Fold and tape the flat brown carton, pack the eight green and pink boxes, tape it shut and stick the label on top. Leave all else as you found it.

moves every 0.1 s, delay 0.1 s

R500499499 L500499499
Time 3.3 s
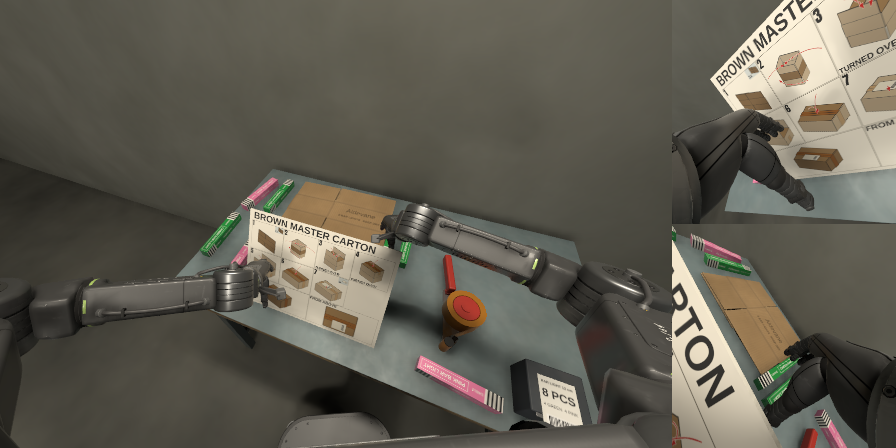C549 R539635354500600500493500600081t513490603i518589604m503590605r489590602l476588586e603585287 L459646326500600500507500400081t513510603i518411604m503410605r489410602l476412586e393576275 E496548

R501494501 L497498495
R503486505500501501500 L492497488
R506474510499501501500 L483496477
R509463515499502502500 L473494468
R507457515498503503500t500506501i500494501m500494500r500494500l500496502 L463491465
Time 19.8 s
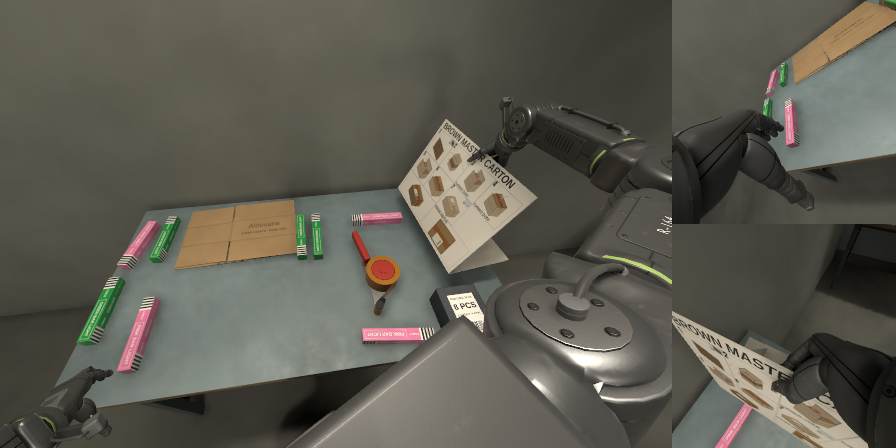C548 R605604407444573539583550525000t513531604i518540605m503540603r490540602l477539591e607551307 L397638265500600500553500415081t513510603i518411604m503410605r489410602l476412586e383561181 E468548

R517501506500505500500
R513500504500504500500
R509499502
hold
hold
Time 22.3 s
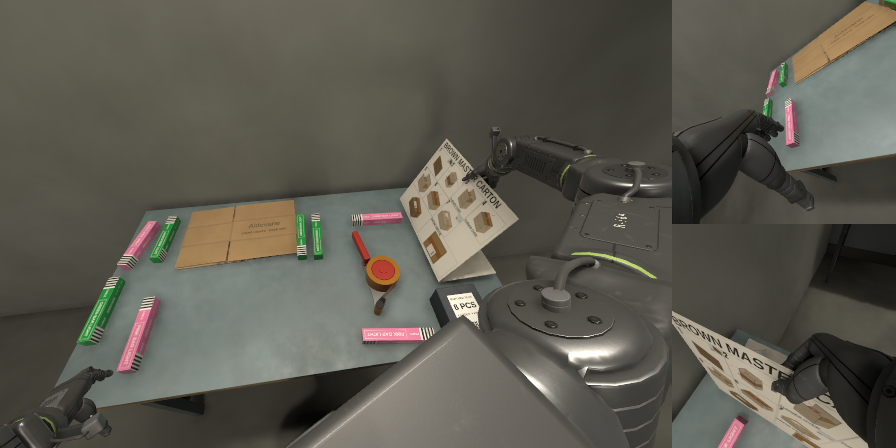C548 R608624408446573543584550520000t513531604i518540605m503540603r490540602l477539591e602558312 L397638265500600500553500415081t513510603i518411604m503410605r489410602l476412586e384561181 E468548

R510509501
R510507500
R506504500
R503501499t503533481m501491494
hold
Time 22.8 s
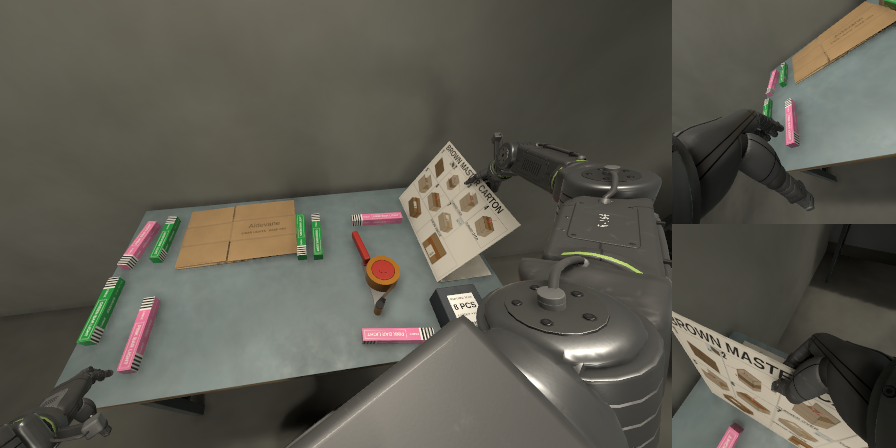C548 R612627409446573543584550520000t513531604i518540605m503540603r490540602l477539591e599561315 L397638265500600500553500415081t513510603i518411604m503410605r489410602l476412586e383561181 E468548

hold
hold
R501500499
R503502500t502526488i498483491m499493496r501496498
Rt500509497i499494498m499498499r500499499
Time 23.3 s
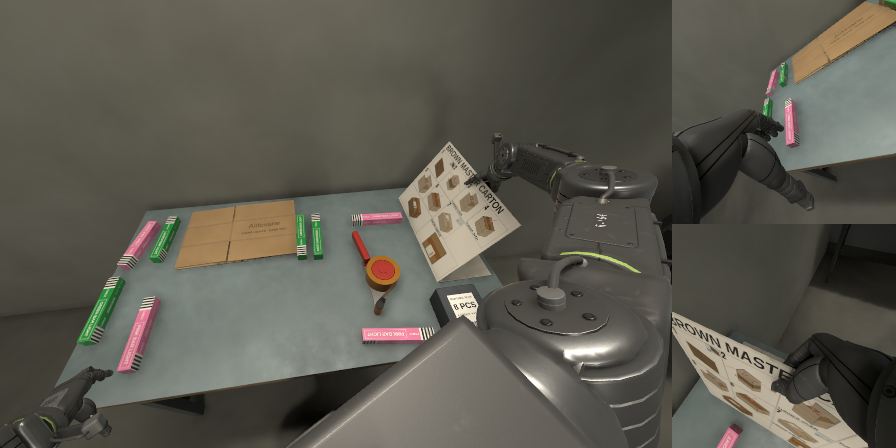C548 R612628410446573543584550520000t513531604i518540605m505540603r490540602l477539591e599561315 L397638265500600500553500415081t513510603i518411604m503410605r489410602l476412586e384561181 E468548

Rt500499500i500501500m500501500r500501500l500501500
R500499498t500499500i500501500m500501500r500502500l500502500
Rt500499500i500503500m501502500r500502500l500503500
Rt500499499i500503500m500503500r500503500l499503500
Rt500496499i501510500m500507500r500507500l499507500
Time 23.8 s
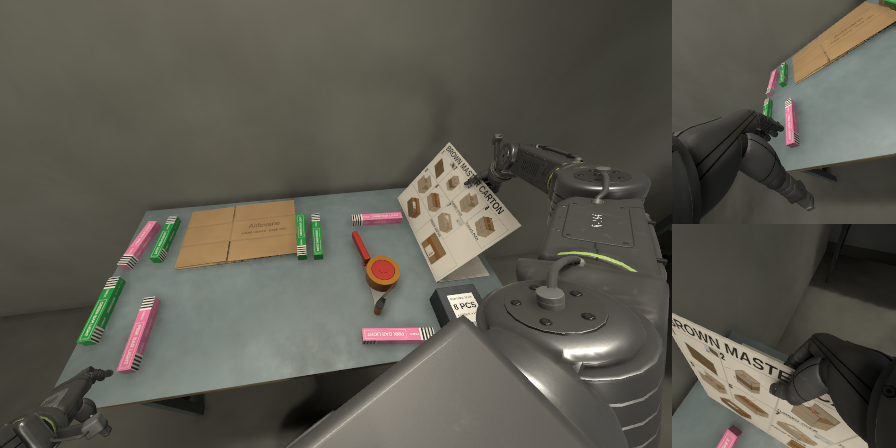C548 R613628410446573543584550520001t513527605i517541605m506542603r490541602l477541591e598562316 L397638265500600500553500415081t513510603i518411604m503410605r489410602l476412586e384561181 E468548

R499499499501500500500t500490499i501519499m500513501r500513500l498515501
Rt500486500i500521499m499514501r500515500l499518501
Ri500517500m498515502r500517500l500516501
R500498498t500494501m498511501r500512500l500511500
Rl501507500
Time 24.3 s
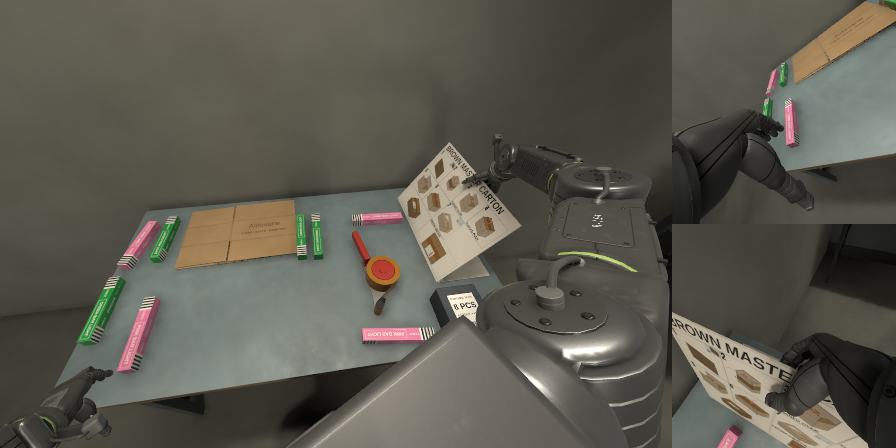C548 R613629410446572543584550520036t513514604i518564605m505561605r490562602l476562592e598562316 L397638265500600500553500415081t513510603i518411604m503410605r489410602l476412586e384561181 E468548

hold
Rt500501500
hold
R500499499
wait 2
R500497499
R504490500
R509481501
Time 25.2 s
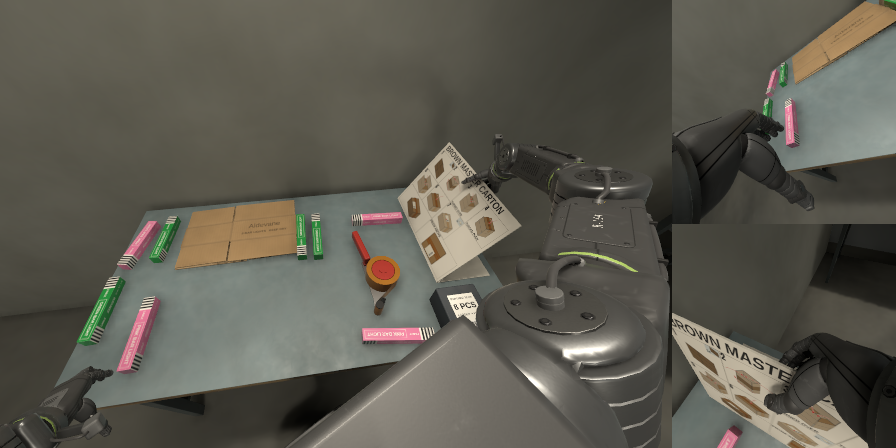C548 R613628410446572543584550520040t513513605i518566605m504565605r490566602l477567592e599562316 L397638265500600500553500415081t513510603i518411604m503410605r489410602l476412586e384561181 E468548

R513473501
R515466502
R516454502
R516441503
R513431502
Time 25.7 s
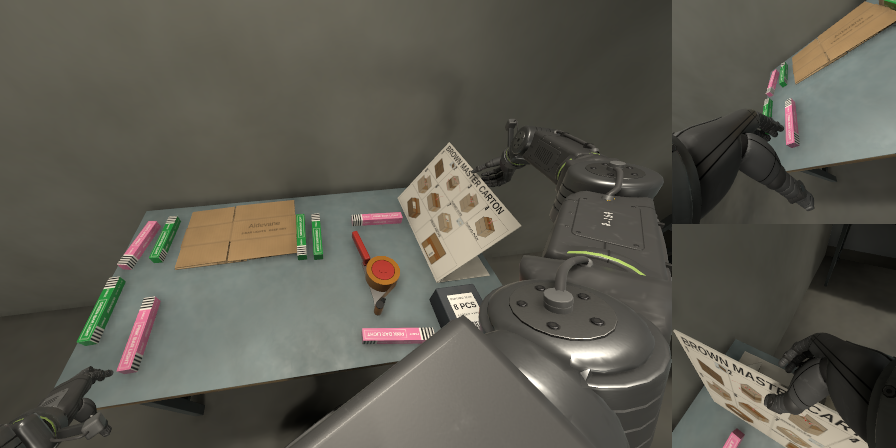C548 R618616411446573543584550520040t513513605i518566605m504565605r490566602l477567592e599559316 L397638265500600500553500415081t513510603i518411604m503410605r489410602l476412586e384561181 E468548

R509428501
R505434499
R502444499
R500458499
R499470499
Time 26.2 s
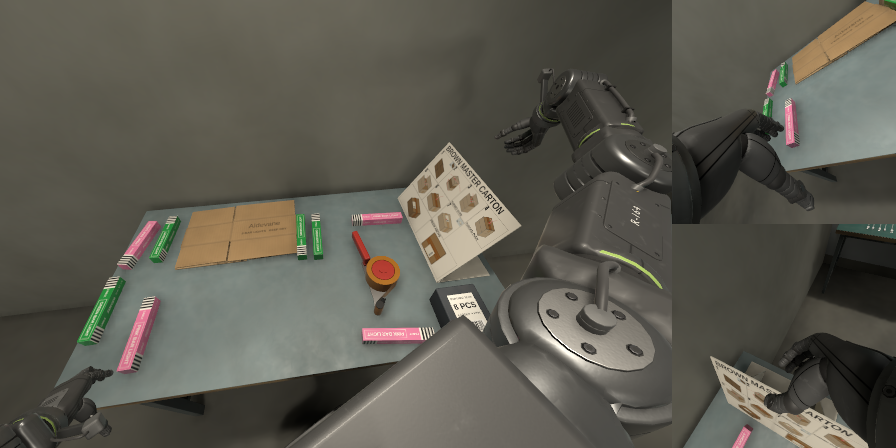C548 R623588412446573543584550520040t513513605i518566605m504565605r490566602l477567592e598551318 L397638265500600500553500415081t513510603i518411604m503410605r489410602l476412586e384561181 E468548

R499482499
hold
hold
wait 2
R497500500500499499500
R482502507499494495500
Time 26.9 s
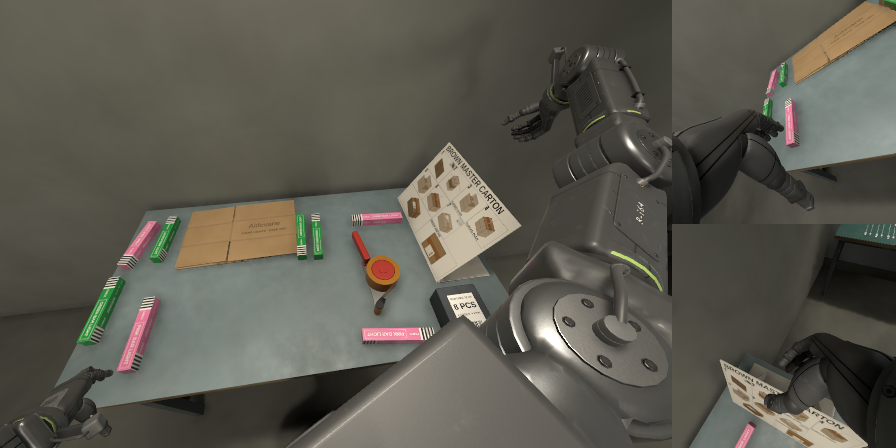C548 R622580412446572543584550520040t513513604i518566605m504565605r490566602l477567592e596549319 L397638265500600500553500415081t513510603i518411604m503410605r489410602l476412586e384561181 E468548

R454507519497485489500
R417517532495473480500 L499500499
R377530539494460473500
R340546536494448468500
R310562520495439466500e431536531
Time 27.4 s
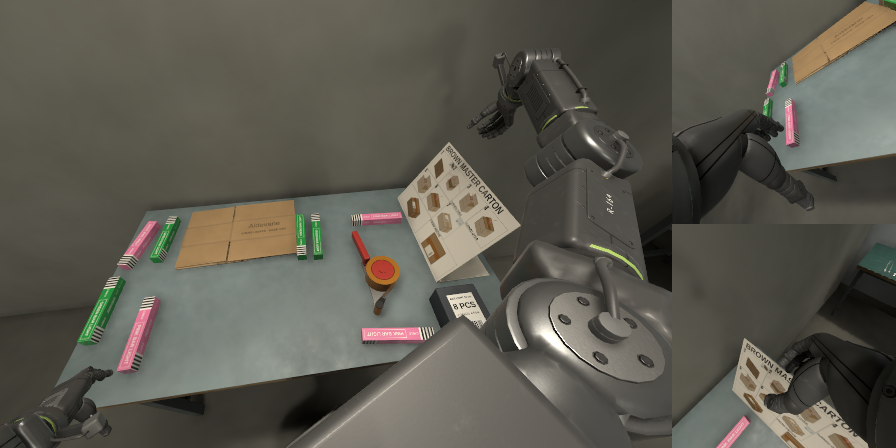C548 R597586422453585524584534543040t513513605i518566605m504565605r490566602l477567592e587551326 L397638265500600500553500415081t513510603i518411604m503410605r489410602l476412586e383561182 E468548

R290575494498433468500e424548525
R282582463500431473500e421557512
R287580432503432479500e422560501
R303570408505436486500e426561489
R330554397506444493500e435556480
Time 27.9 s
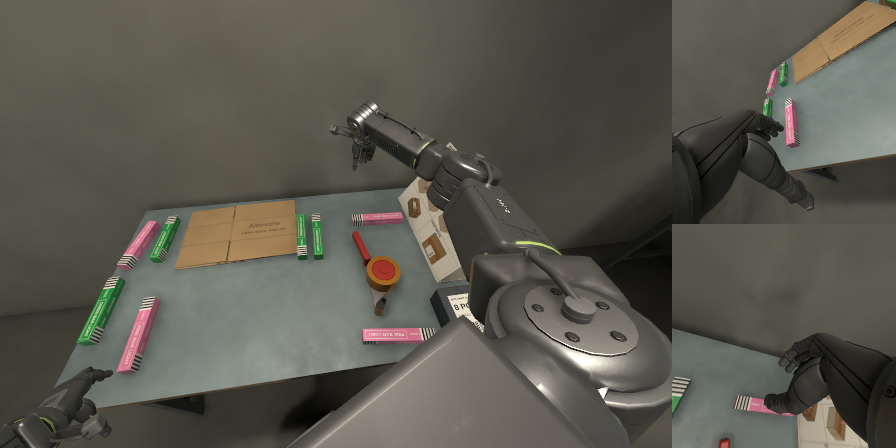C548 R511619416493599493519508598040t513513605i518566605m504565605r490566602l477567592e556571334 L397638265500600500553500415081t513510603i518411604m503410605r489410602l476412586e384561181 E468548

R364537400505454499500e446548476
R401522415504465502500e460537477
R438511441503478503500e474525482
R470505469501489503500
R490501488500496502500
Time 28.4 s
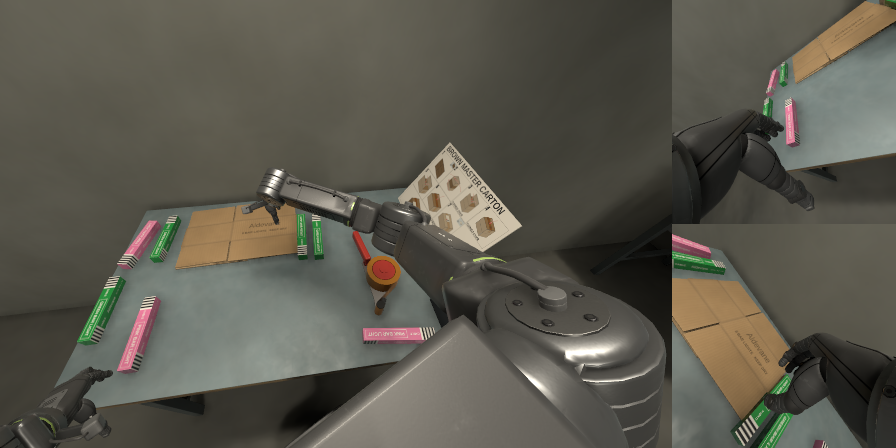C548 R454635378502600500455501589040t513513605i518566605m504565605r490566602l477567592e534590326 L398638265500600500553500415081t513510603i518411604m503410605r489410602l476412586e385561181 E468548

hold
hold
hold
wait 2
R502500500
R503500501
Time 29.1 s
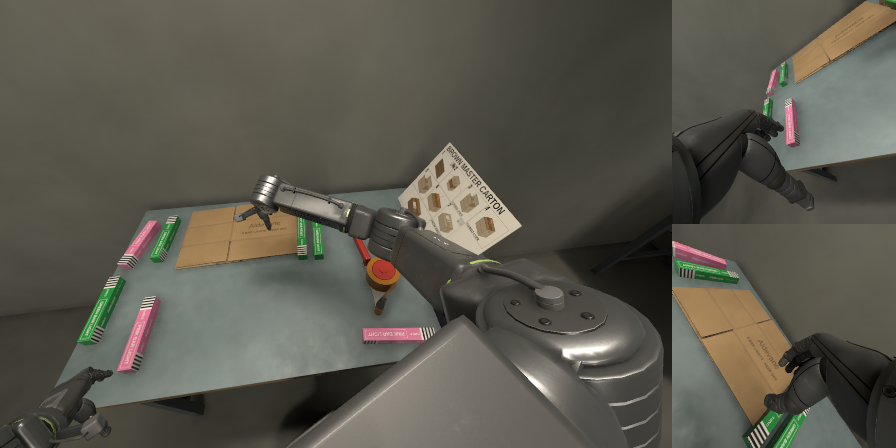C548 R451636375500600500451500587040t513513605i518566605m504565605r490566602l477567592e533592325 L397638265500600500553500415081t513510603i518411604m503410605r489410602l476412586e384561181 E468548

R503500501
hold
hold
hold
R502502500t500494500i500505500m500506500r500506500l500506500 L499501510t500495501i500505501m500506500r500506500l500504502
R502505500t500492500i500507500m500508500r500508500l500508499 L497503522500499500500t500489501i500511501m500511500r500511500l500508504
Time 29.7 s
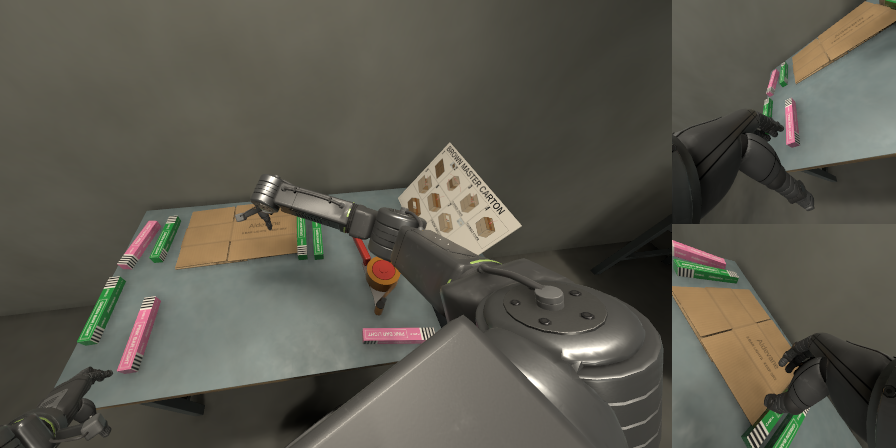C548 R451636375500600500451500587040t513513605i518566605m504565605r490566602l477568592e533592325 L397638265500600500553500415081t513510603i518411604m503411605r489410602l476412586e384561181 E468548

R502507500l500506499 L493505538t500489501i500513501m500512500r500512500l500508504
R501508500t500497500l500502500 L491507550500498500500i500505500m500502500r500506500
R501509499 L489508559500497501500t500488500i500504500m500502500r500505500l501505502
R501511499 L489509563t500499500i500501500m500502500r500502500l501500500e498514560
R501512499 L489509565501497501500t500498500i500503500m500505500r500504500l500503501e502512561
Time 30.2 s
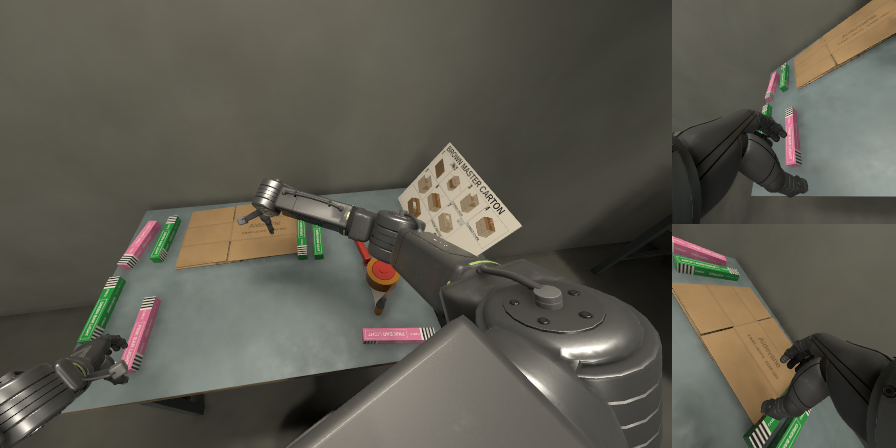C548 R451639375500600500451500587055t513506605i518573605m504573605r490574602l477575592e533593325 L393641284500600499555499417059t513494605i518424606m503421605r490424602l477422591e382566197 E468548

R502513499 L489508565m500505500r500502500
R501513499 L488508565501497500500t500484499i500507500m500503500
R501512499 L488508564t500499500i500501500
R501510499 L488508563501497500500t500503500
R502508499 L489508559501497501500e523509557
